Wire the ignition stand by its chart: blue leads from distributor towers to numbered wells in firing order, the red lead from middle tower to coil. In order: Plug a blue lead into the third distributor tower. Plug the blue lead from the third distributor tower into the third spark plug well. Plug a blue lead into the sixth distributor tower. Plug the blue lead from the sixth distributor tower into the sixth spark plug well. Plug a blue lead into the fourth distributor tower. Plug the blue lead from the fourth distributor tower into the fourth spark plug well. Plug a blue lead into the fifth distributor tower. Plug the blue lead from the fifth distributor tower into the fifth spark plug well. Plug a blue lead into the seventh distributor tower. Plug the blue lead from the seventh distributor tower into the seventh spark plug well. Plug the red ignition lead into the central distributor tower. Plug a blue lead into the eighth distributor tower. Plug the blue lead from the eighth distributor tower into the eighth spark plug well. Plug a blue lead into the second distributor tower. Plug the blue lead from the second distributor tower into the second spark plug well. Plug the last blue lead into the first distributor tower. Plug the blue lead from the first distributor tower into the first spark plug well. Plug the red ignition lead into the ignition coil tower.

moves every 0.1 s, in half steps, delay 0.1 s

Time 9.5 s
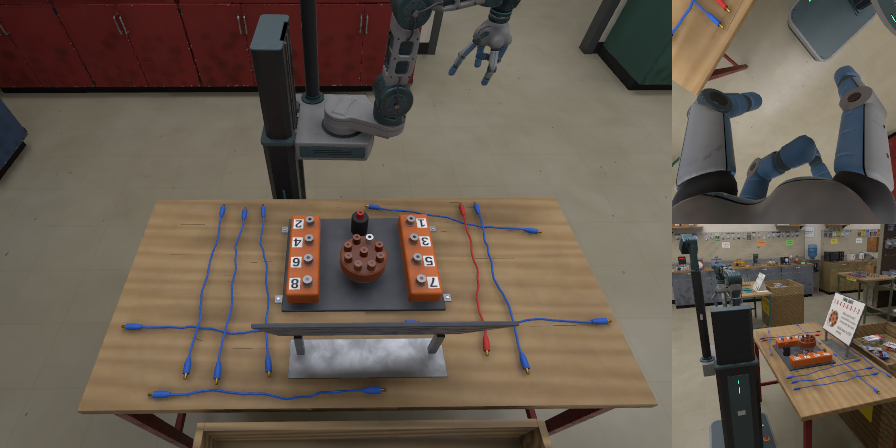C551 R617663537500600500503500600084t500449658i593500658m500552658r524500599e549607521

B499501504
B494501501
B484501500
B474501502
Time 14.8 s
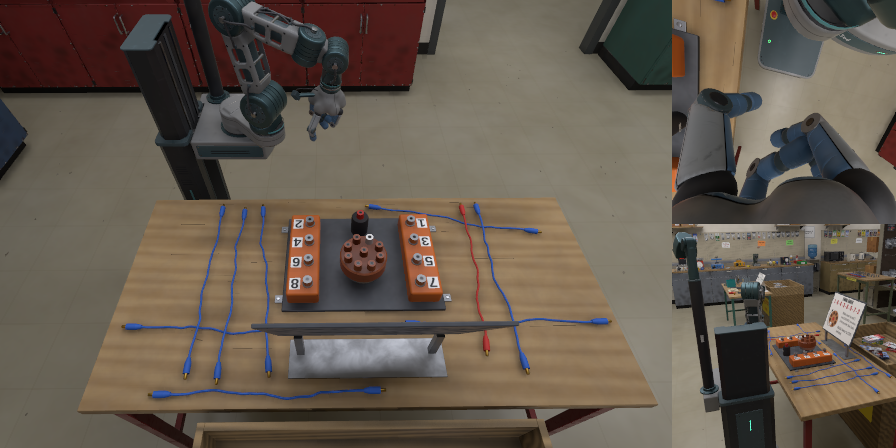C551 R488692501484597517555495583084t500449657i489500639m500552658r523500598e434607513

R444560437511540517500i495500493
R444558437514542517500i495500493
R443558435517544517500i496500493
R441556434517542517500i496500493
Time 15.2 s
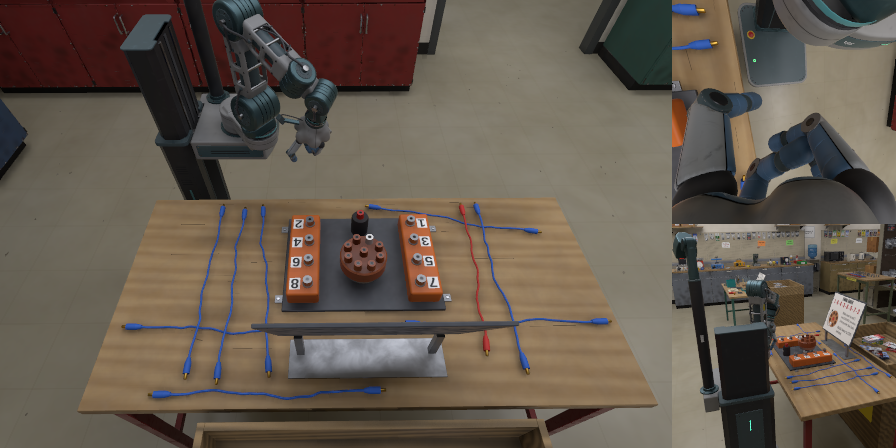C551 R475705489479592533578495562084t500449657i487500634m500552658r523500598e439606504

R439556434516540518500
R437554436517538520500
R436556434516536518500
R434556436513532518500
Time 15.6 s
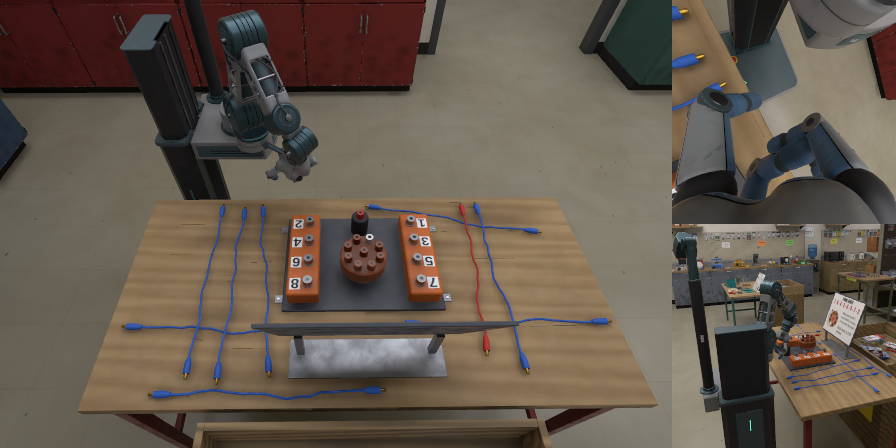C551 R462717476480583552593500536084t500449657i485500630m500552658r523500597e444610484

R433556437510526515500
R433556440506518511500
R437554444503512508500
R447546451500506506500
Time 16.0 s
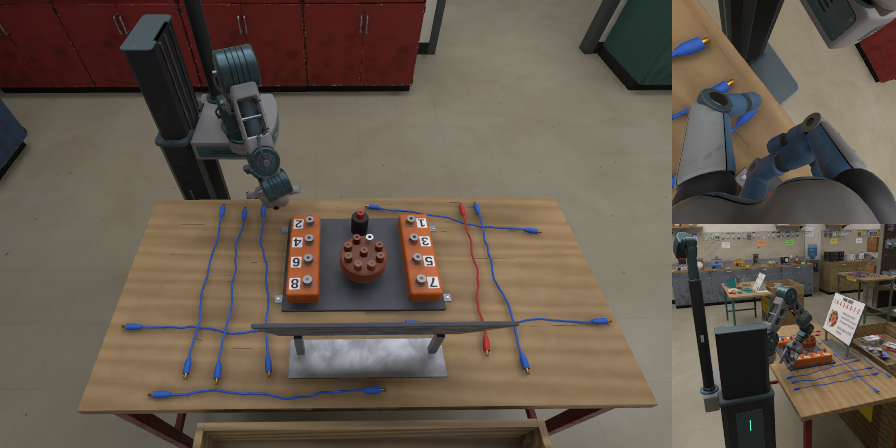C551 R449727464482577561598506521084t500449657i485500630m500552658r523500597e442619463

R461534465
R481516482
R497504494
hold
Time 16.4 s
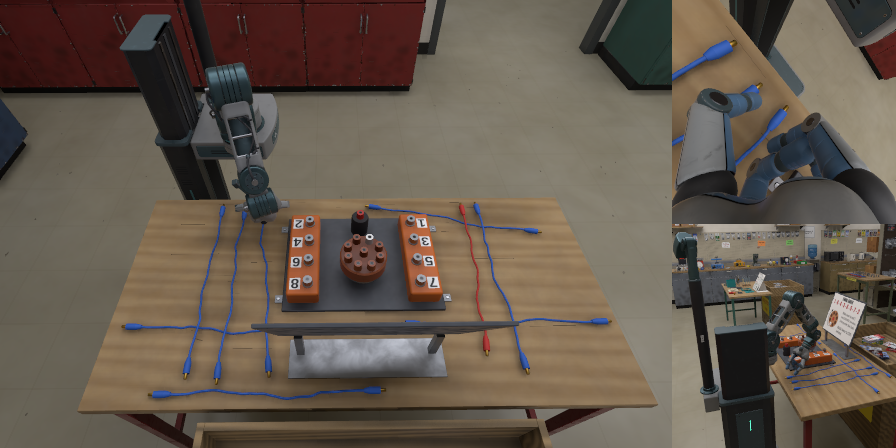C551 R441735457482576562598508517084t500449657i485500630m500552658r523500597e438625454

R501500501500500500500
hold
Rt500506500m500493499
Rt500516501m500493502
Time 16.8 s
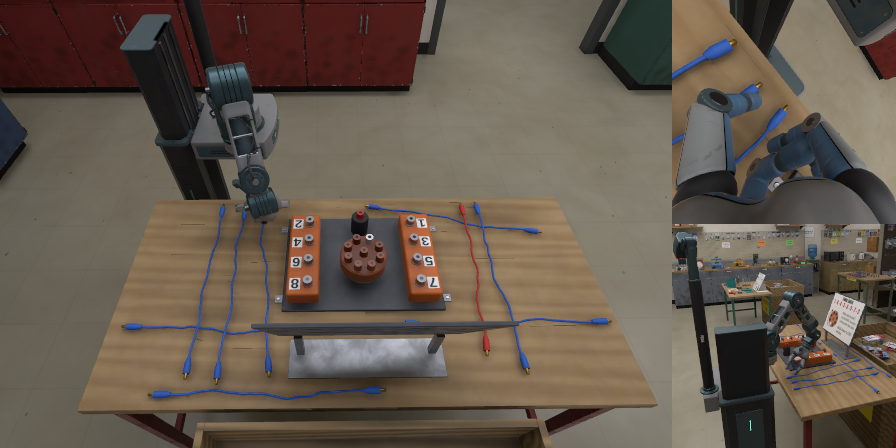C551 R441735457482576562598508518084t500449657i485500630m500552658r523500597e438625454

Rt500516501
Rt500517500m500493502
Rt500513499m500493502
Rm500493502
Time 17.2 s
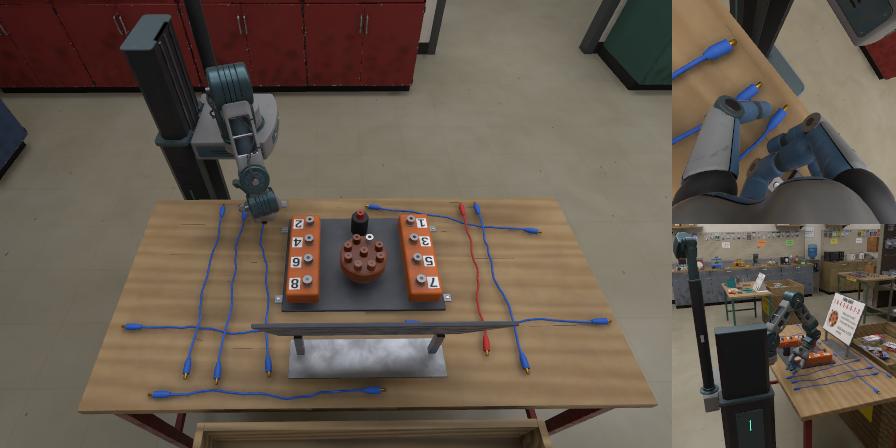C551 R441735457482576562598508518061t500465658i485500630m500545660r523500597e438625454

Rm500492501
Rt500501500m500490500
Rm500488499
Rm500488498
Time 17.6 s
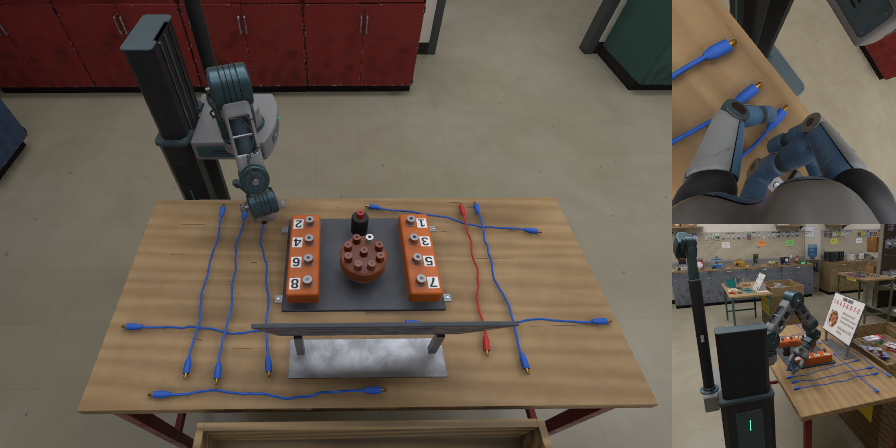C551 R441735457482576562598508518041t500474657i485500630m500534661r523500597e438625454

Rm500488498
Rm500488497
Rm500490498
hold
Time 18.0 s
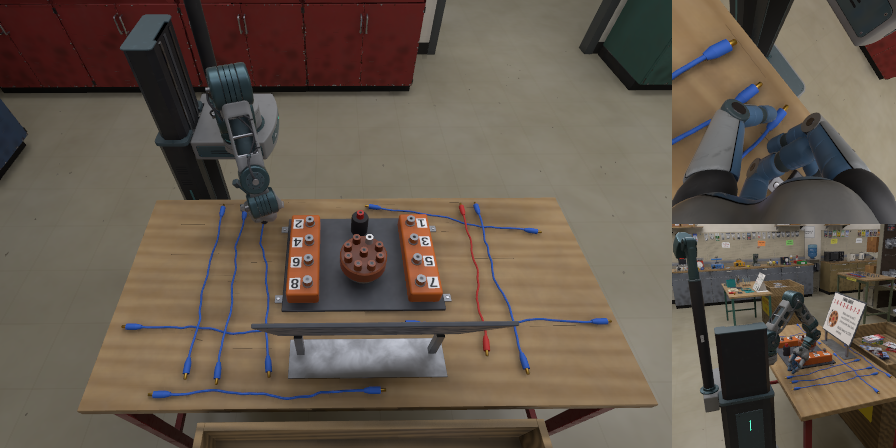C551 R441735457482576562598508518028t500474658i485500630m500520659r523500597e438625454

R500506503500502500500
R497526509500506500500
R497540514500508503500
R499540516499506501500
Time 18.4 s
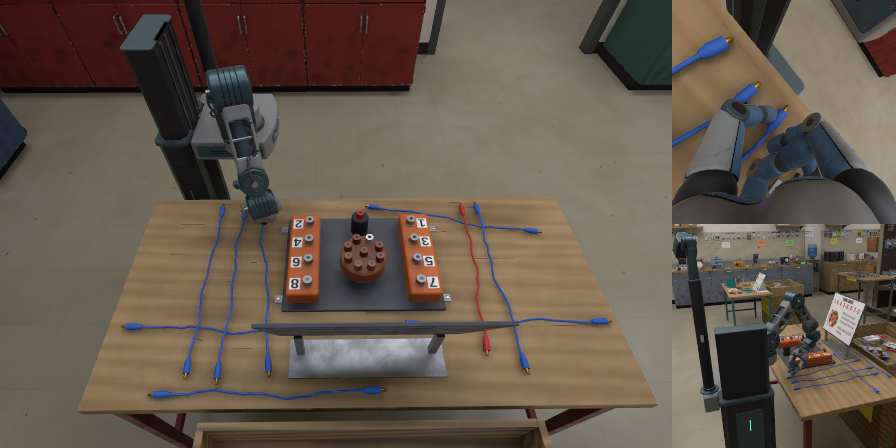C551 R441738458484576563599509515023t500474658i485500630m500516658r523500597e438626453

R500532514
R500522508
R500514503500500500500
Rm500502501
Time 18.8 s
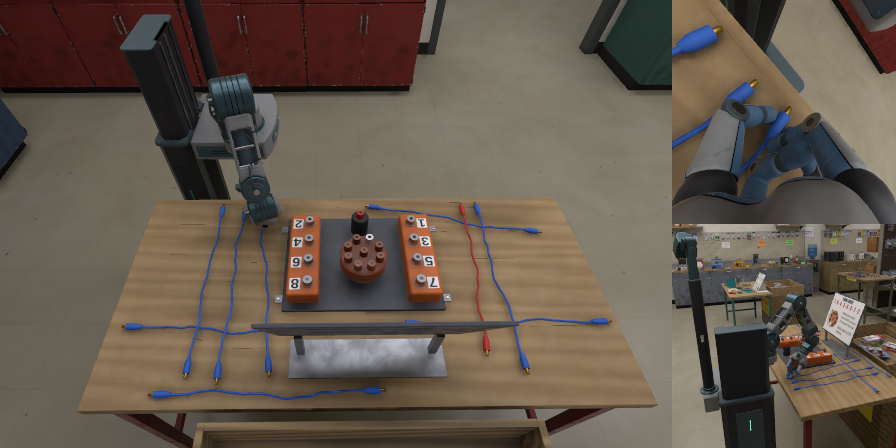C551 R441744461485576563599509513022t500474658i485500630m500514657r523500597e439629450

Rm500505502
Rm500507503
Rm500509505
Rt500506500m500504503
Rt500514499m500502503
Rt500515498m500484491
